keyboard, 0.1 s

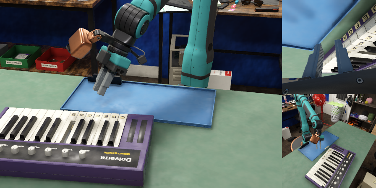R -129 585 1094, -45 85 -29, 53 -2 -85, 21. Camera 660, 0 48 88, 100 1 0

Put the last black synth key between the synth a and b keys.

> d6 f1 w24 e7
